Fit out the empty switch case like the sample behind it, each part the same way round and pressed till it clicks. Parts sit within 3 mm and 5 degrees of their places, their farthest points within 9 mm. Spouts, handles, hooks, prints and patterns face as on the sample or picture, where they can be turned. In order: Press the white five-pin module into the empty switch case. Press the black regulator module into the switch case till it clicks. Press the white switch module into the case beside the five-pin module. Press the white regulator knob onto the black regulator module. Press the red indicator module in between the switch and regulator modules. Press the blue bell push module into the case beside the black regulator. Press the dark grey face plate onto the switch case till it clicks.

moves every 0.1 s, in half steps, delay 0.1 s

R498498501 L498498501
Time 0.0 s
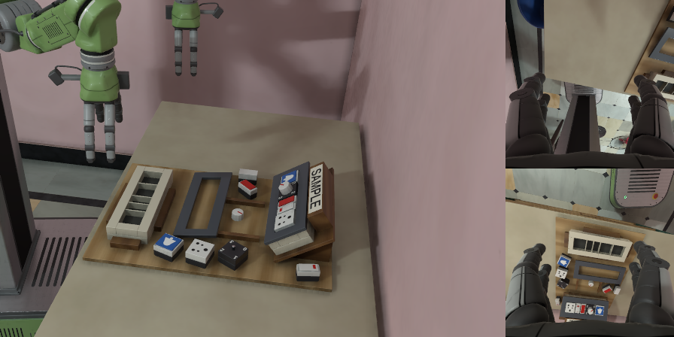C535 R435645487500600500491500600126t518426647i518574647m482574647r482426647e382609536 L465644585500600500509500400126t518574647i518426647m482426647r482574647e399597622

B501497498
B502489494
L498500501 B504477488
B506466482
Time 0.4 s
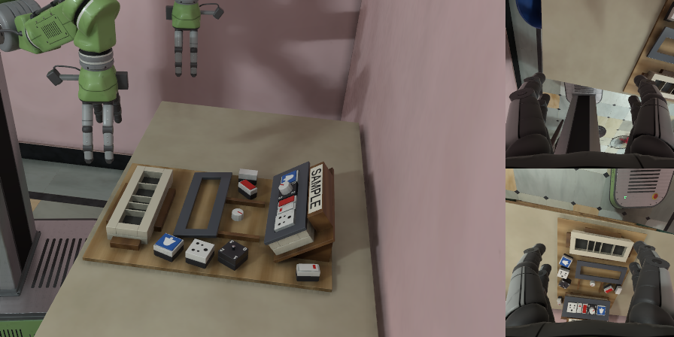C535 R434644485500600500492500600126t518426647i518574647m482574647r482426647e382609534 L466644582500600500508500400126t518574647i518426647m482426647r482574647e400597620

B507457476
B508449472
B509444470
B510443469
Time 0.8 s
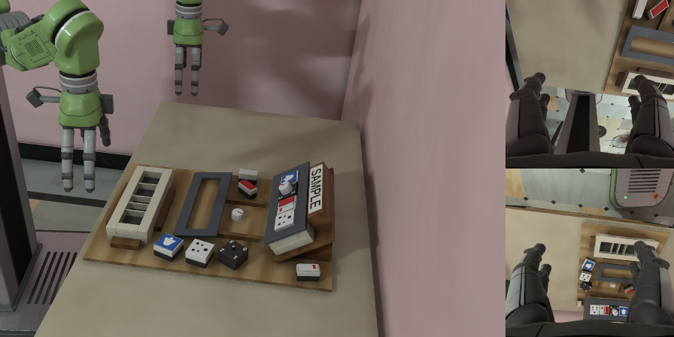C535 R431644460500600500499500600126t518426647i518574647m482574647r482426647e382609516 L470645555500600500500500400126t518574647i518426647m482426647r482574647e406597600

B509444470
R497496506 B508447471
B507453474
B507461478
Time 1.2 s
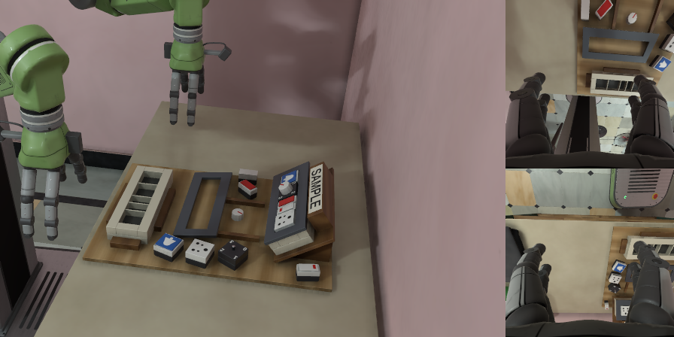C535 R425645431500600500508500600126t518426647i518574647m482574647r482426647e381609491 L471645522500600500492500400126t518574647i518426647m482426647r482574647e412597573

B505470484
B503481490
hold
hold
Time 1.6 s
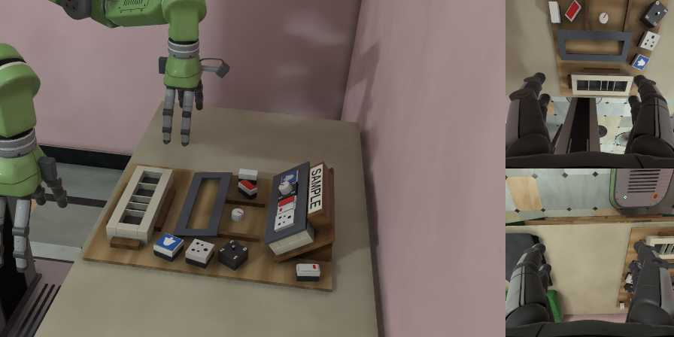C535 R421645416500600501512499599126t518426647i518574647m482574647r482426647e379609477 L471645505500600501488501401126t518574647i518426647m482426647r482574647e414597557

hold
hold
hold
hold
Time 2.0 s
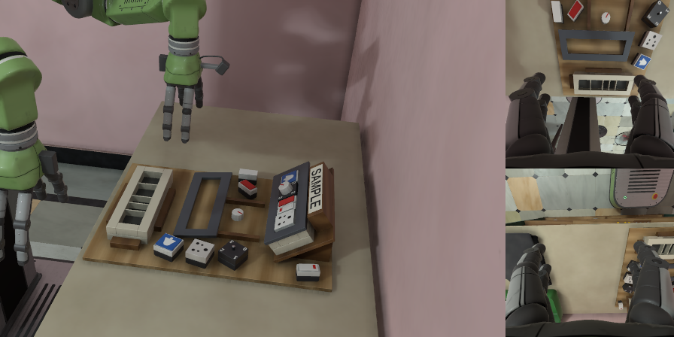C535 R421644419500600500512500599126t518426647i518574647m482574647r482426647e379609476 L471644508500600500488500401126t518574647i518426647m482426647r482574647e414597557

hold
hold
hold
hold
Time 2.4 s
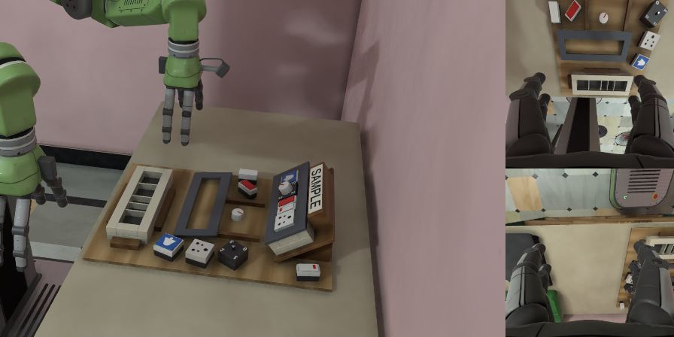C535 R421645417500600500512500599126t518426647i518574647m482574647r482426647e379609476 L471645506500600500488500401126t518574647i518426647m482426647r482574647e414597556

hold
R498504501 L498504501
R497516499e502516499 L497516499e502516499
R498532501e500532500 L498532501e500532500
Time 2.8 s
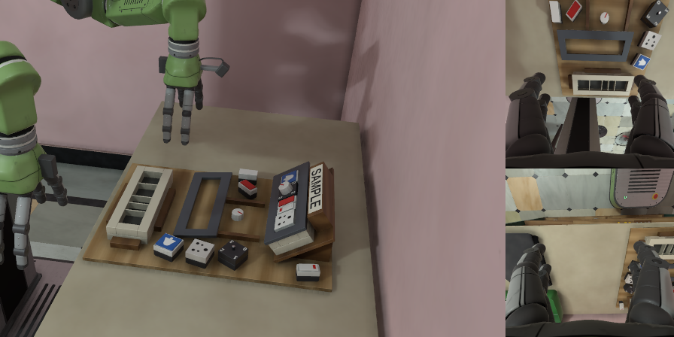C535 R421645417500600500512500599126t518426647i518574647m482574647r482426647e379610476 L471645507500600500488500401126t518574647i518426647m482426647r482574647e414597557

R499546503e500546500 L498546501e500544500
R499552503e500552500 L499552503e500550500
R499548503e500550500 L499548503e500550500
R496544502e500548500 L497546504e500548500
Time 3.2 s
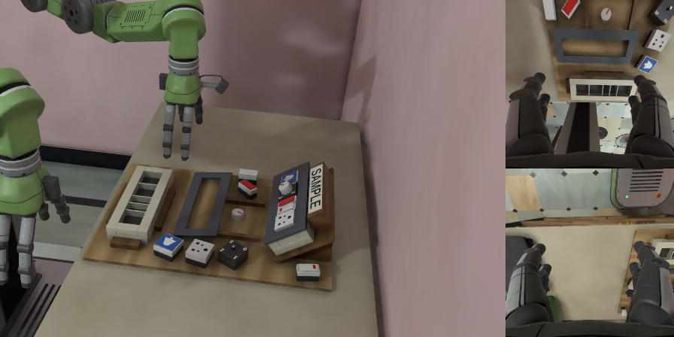C535 R421655417500600500512500599126t518426647i518574647m482574647r482426647e379618476 L471655507500600500488500401126t518574647i518426647m482426647r482574647e414606557

R496544502e500548500 L497546504e500546500
R496544502e500546500 L496544502e500546500
R499544503e502544499 L498542501e502544499
R499536503e502538499 L498536501e502540499
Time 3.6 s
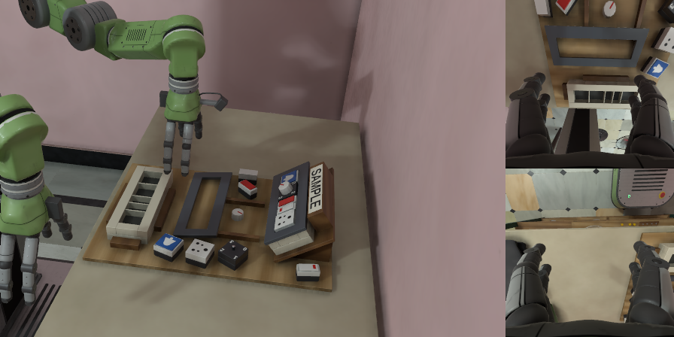C535 R421665417500600500512500599126t518426647i518574647m482574647r482426647e379628476 L471665507500600500488500401126t518574647i518426647m482426647r482574647e414615557

R499522503e501526497 L499522503e503530496
L499506503e502512499
Re501502497 Le502502499
hold
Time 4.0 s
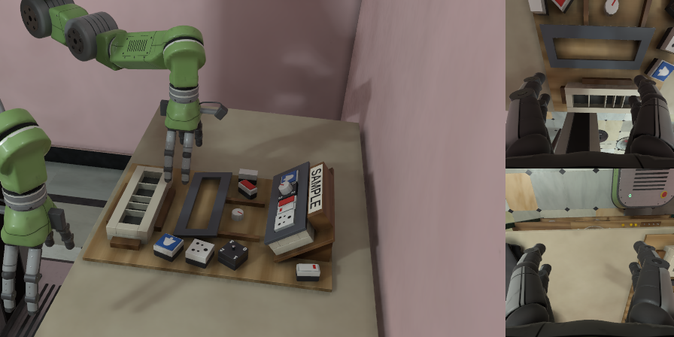C535 R421669417500600500512500599126t518426647i518574647m482574647r482426647e379634476 L471669507500600500488500401126t518574647i518426647m482426647r482574647e414622556

Re501502497 Le501502497
hold
R508496498t500505500i500495500m500495500r500505500 L500500509
R527490487500502500500t500510500i500490500m500490500r500510500 L502498524
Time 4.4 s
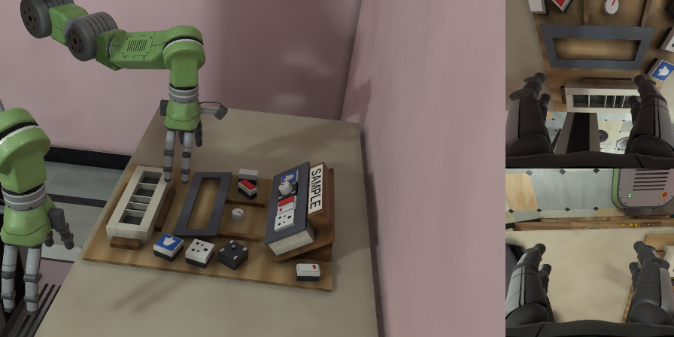C535 R421669417500600500512500599126t518426647i518573647m482573647r482427647e379634476 L471669507500600500488500401126t518574647i518426647m482426647r482574647e414622556

R550486486500504500500t500511500i500489500m500489500r500511500 L505496550
R567488502500504500500t500510500i500489500m500489500r500511500 L509492582e485514540
R577494519499506498500t500507500i500489500m500489500r500511500e520494487 L513490619e481526552
R579496532499508498500t500505500i500489500m500489500r500511500e533500489 L519486654e478526560
